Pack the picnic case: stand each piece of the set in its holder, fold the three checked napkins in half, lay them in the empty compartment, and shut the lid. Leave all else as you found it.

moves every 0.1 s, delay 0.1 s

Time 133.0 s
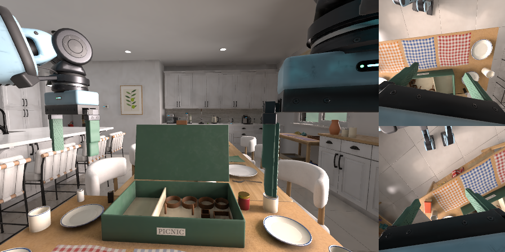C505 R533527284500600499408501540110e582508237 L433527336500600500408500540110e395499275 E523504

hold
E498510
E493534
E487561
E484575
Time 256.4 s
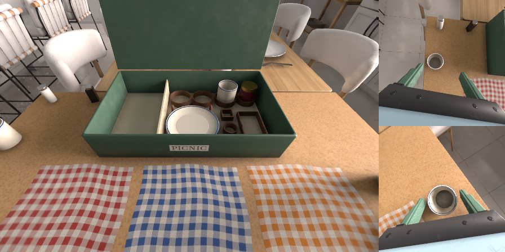C549 R622588283517587546594500465084e640546186 L364557309509588546598499482088e351541213 E500548

R500506500
R500504500
hold
hold
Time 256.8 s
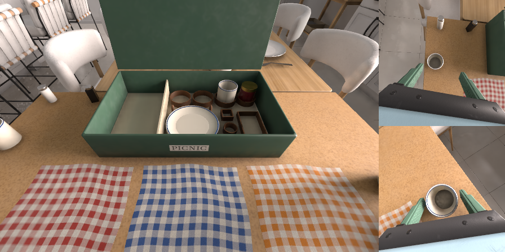C549 R622590283517587546594500465084e640546185 L364557309509588546598499482088e351541213 E500548

R500500500500500500460
R500500500500500500460
R500500500500500500460
R500500500500500500460
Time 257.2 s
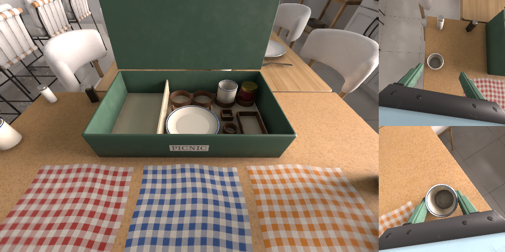C549 R622590283517587546594500465065e640546186 L364557309509588546598499482088e351541213 E500548

R500500500500500500490
R500500500500500500490
R500500500500500500490
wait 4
R498490502
R495478505
R493468507
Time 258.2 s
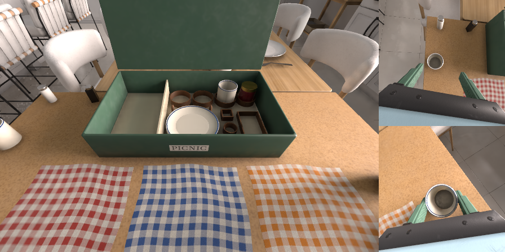C549 R621587284517587546594500465065e640546186 L364557309509588546598499482088e350541213 E500548

R491461508
R490457509
R490459510
R487463512
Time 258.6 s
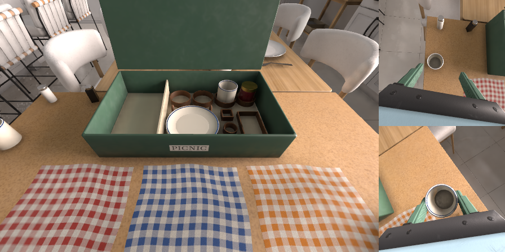C549 R617570287517587546594500465065e642544195 L364557309509588546598499482088e351541213 E500548

R483469514
R478477517500501500500
R474485520500503500500
R469492522500504500500
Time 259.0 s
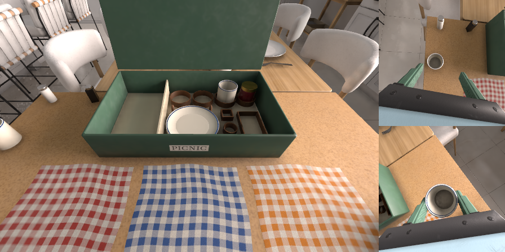C549 R609558294517587546593500464065e643540211 L364557309509588546598499482088e351541213 E500548

R465497524500503500500e491486547 Le500500499
R463500525500503500500e488485546
R464499525500503500500
R464500525500503500500
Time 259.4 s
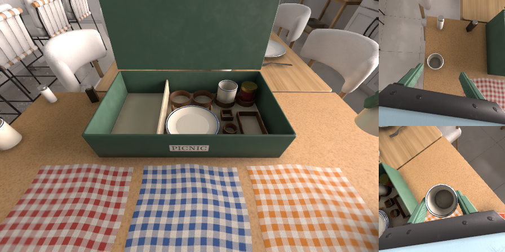C549 R594556305520587544591500459065e640535231 L364557309509588546598499482088e351541213 E500548

R463500525500504500500
R464500525500504500500
R464500525500503500500
R464500524500503500500e473490535
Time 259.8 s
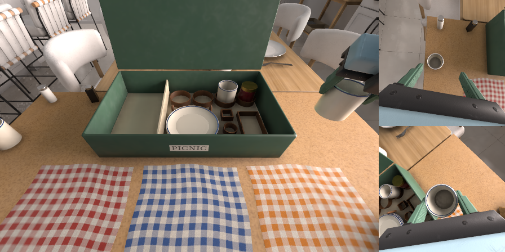C549 R577556316523588543589500454065e630530252 L364557309509588546598499482088e351541213 E500548

R463500525501503500500e469489534
R463499525501503500500e468486530
R463499525500503500500e466484527
R464498525500503500500e465487525
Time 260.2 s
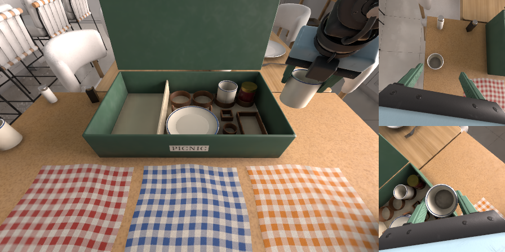C549 R561557327525587542586499449065e616526267 L364558309509588546598499482088e351541213 E500548

R463499525500503501500e463494525
R463500525501504501500e462496523
R464500524501504500500e461496520
R464499525501503500500
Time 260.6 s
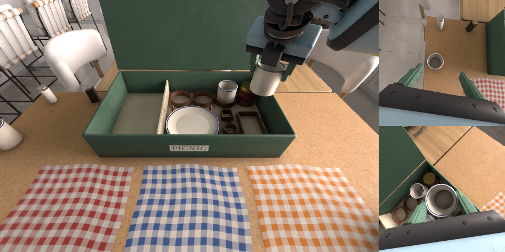C549 R545557338527588540583500444065e599522279 L364558309509588546598499482088e351541213 E500548

R463499525500503500500
R463500525500503500500
R464500524501503500500
R465499524501503500500
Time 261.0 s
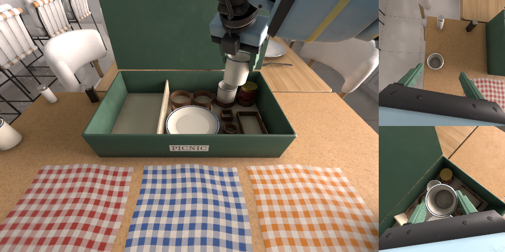C549 R528557349529588538580500440065e579521286 L364557309509588546598499482088e351541213 E500548

R464500525501503500500
R467505523501503500500
R474512519500503500500
R484523514
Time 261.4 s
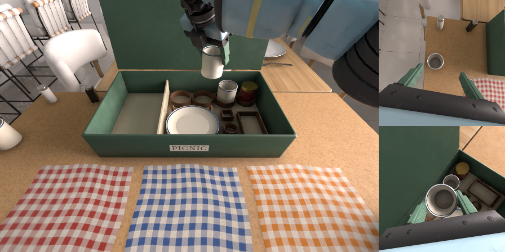C549 R514558360531587537577500436065e556521289 L364557309509588546598499482088e351541213 E500548

R492534509501500500500
R498538505
R500535503
R500526502
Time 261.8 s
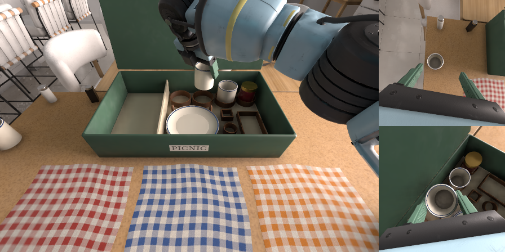C549 R510573363532587537576500435065e549529290 L364557309509588546598499482088e350541213 E500548

R500518502
R500509500
R500502500
hold
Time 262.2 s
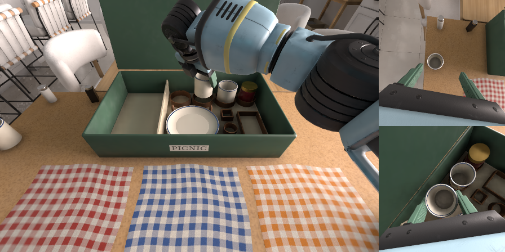C549 R510579363531587537576500435065e550533290 L364557309509588546598499482088e351541213 E500548

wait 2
R500501500
R500503500
R500505500
R500504500
